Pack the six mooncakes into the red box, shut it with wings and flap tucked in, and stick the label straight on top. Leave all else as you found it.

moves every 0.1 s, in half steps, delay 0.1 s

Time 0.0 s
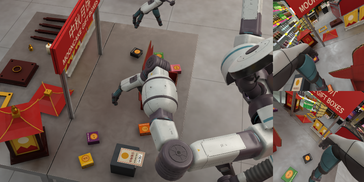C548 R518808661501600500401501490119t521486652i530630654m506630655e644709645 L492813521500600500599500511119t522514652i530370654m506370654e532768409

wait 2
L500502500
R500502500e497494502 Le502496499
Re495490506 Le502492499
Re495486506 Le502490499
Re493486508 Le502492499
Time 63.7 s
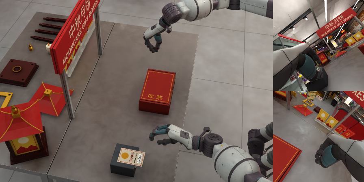C548 R525823622517599496404517521000t521549653i530564655m506564653e641775678 L523832473424563517561578486030t522468653i530417655m506417654e630771368

L483518418506498525500
L488512444505498516500
Ri500498499 L493508468502500509500
hold
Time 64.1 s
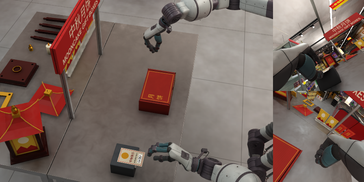C548 R525823622517598496404517521000t521550653i530564655m506564653e641775678 L519835456415548519547588489030t522468653i530417655m506417654e634769366

hold
L500502500500498500500
hold
L500500500
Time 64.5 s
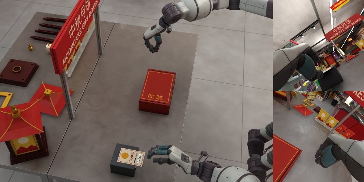C548 R525823622517598496404517521000t521550653i530565654m506564653e641775678 L519835454414547519546588489030t522468653i530417655m506417654e634769366

L498502501
L491510502
L480522503t500497500i500503500m500503500
L466532505t500499500i500501500m500501500
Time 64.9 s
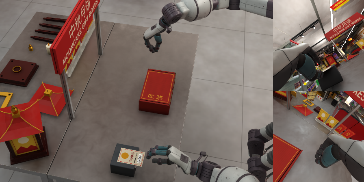C548 R526823622517598496404517521000t521550653i530565654m506564653e641775678 L518837454414547519546588489030t522467653i530417655m506417654e634770366

L457532509t500495499i500503499m500501499
L453518510t500498500i500502500m500502500
L454506509t500496500i500504500m500504500
L463500508t500497500
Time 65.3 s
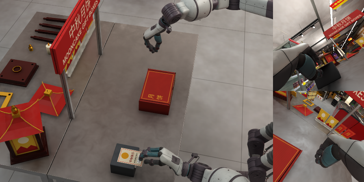C548 R525823622517598496404517521000t521550653i530565654m506564653e640775678 L508842456414547519546588489023t522464653i530420654m506419654e631778370

L474498505t500496500i500505500m500505500
L487500502t500496500i500504500m500504500
Lt499496500i500505500m500505500
Lt499496500i500505500m500505500
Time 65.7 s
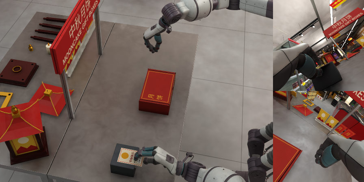C548 R525823622517598496404517521000t521550653i530565654m506564653e641775678 L504842457414547519546588489013t522459653i530426655m506425654e628781372

Lt500496500i500505500m500505500
Lt500496500i500505500m500505500
Lt500496500i500505500m500505500
L500500500501500502500t500501500i500505500m500505500
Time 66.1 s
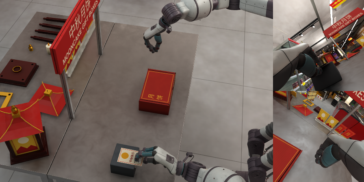C548 R525823622517598496404517521000t521550653i530565654m506564653e641775678 L504842457414547519546588489003t521455653i530432655m506431654e628781372

L500496500t500498499i500501499m500500499
L502490499t501494498i500502498m500499499
L503482500t501491497i500502498m500500499
L500476500t501494498e497480492
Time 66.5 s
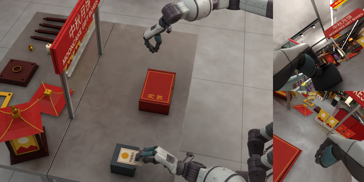C548 R525823622517598496404518521000t521550653i530565654m506564653e641775678 L504840457413546519545589490000t522454653i530435653m506433654e629781372

L498472501t500495499
L491470502t500495499i500503500
L488464504i500503499
L485456504
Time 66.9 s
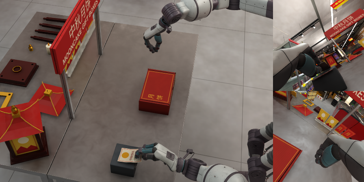C548 R525823622517598496404517521000t521550653i530565654m506564653e640775678 L503834457413546519545589490000t522452653i530435654m506433654e628777370

L488452511t500494498i499504498m500502499
L497452530i499503499
L507458552
L517466580i500504499
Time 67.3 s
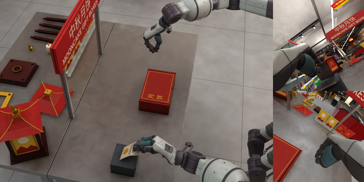C548 R525823622517598496404517521000t521550653i530565654m506564653e640775678 L502824461413546519545589490000t521452652i529435654m506433654e628774370

L526476598t501495499e476534525
L530482607e471544534
L530486607500500500500e470554540
L531496609e470564547
